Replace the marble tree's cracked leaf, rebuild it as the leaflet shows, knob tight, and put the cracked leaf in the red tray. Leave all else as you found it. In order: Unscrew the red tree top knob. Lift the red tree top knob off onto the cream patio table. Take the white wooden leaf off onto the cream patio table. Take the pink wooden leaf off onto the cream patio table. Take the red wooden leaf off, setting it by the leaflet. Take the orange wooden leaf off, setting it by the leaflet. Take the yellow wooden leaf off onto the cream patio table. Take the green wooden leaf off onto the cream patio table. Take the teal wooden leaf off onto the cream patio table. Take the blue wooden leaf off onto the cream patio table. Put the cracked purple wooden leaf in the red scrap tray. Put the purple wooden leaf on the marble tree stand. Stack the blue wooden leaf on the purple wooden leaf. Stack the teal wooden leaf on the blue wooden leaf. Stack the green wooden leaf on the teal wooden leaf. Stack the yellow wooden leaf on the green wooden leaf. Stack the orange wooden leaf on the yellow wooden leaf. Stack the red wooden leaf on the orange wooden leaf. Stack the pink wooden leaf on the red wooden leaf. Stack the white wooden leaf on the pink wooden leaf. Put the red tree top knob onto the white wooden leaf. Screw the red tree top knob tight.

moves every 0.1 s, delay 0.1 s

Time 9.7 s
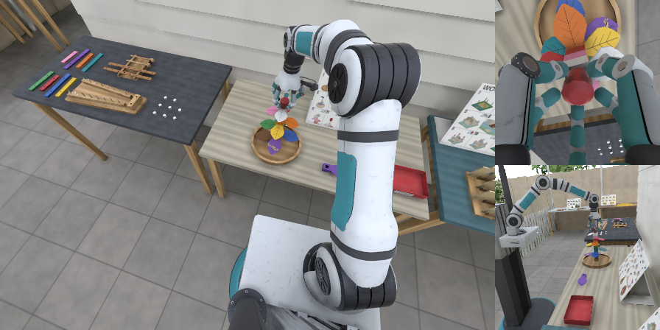C561 R537654410500600500400500507045t500470646i529491647m518525647r482524647l471491646e546553316

R501499499500553500500
R501499499500553500500
R500499499500553500500
R500499498500553500500
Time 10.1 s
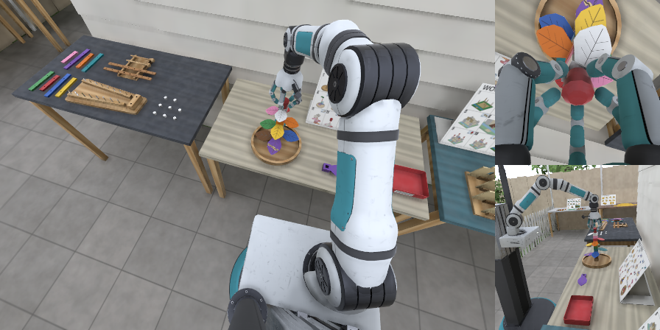C561 R537654410500600500435500576045t500469646i529490647m518525647r482525647l471491646e546553316

R501499499500553500500
R501498499501553500500
R501499499501553500500
R501499498500553501500l500499500
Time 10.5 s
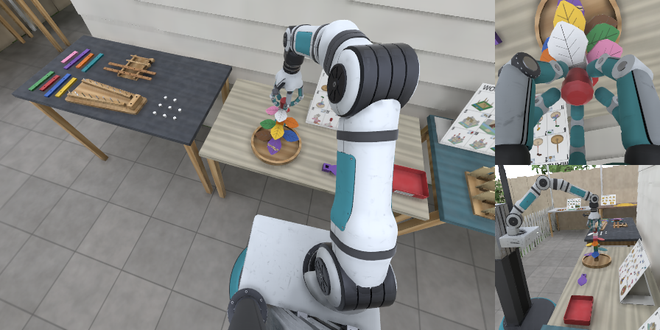C561 R537654410501600500509500600045t500469646i529490647m518525647r482525647l471491646e546553316

R501499498500553501500
R501498499500553500500
R501498499500553500500
R501499499500553500500
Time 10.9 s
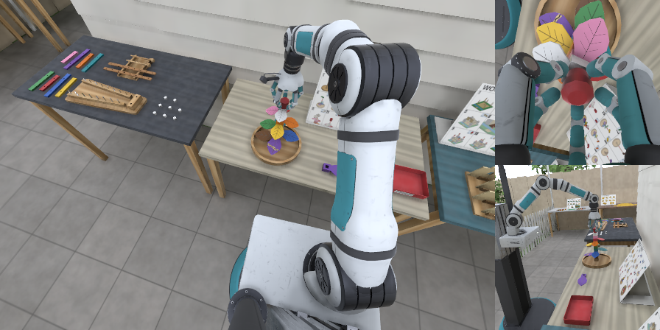C561 R537654410500600500577500563045t500469646i529490647m518525647r482525647l471490646e546553316

R501499499500553500500
R500499498501553500500
R500499498501553500500
R501499498500553500500
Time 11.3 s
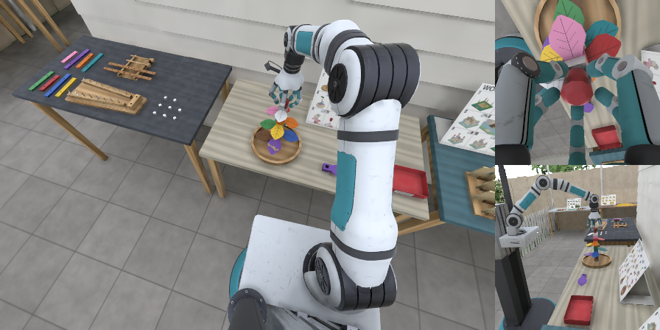C561 R537654410500600500599500489045t500469646i529490647m518525647r482525647l471490646e546553316

R501499499500553500500
R501499499500553500500
R500498499500553500500
R501499499500539500500
